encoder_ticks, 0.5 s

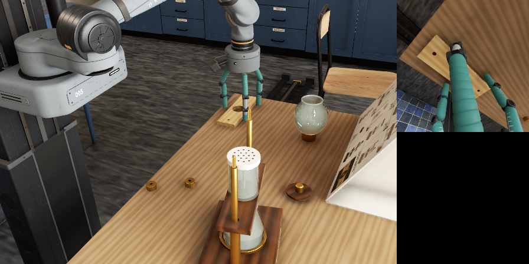R joints 5 -74 65 74 -13 48 -33, 380 409 14, 1 -1 -100, 100 0 1, 106. Torso joints 834. Camera 835 -647 638, -43 74 -52, 88 48 -6
2106,1202,2786,2887,1896,2599,1672,106,834

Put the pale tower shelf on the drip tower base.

2107,1202,2786,2887,1896,2599,1672,71,834
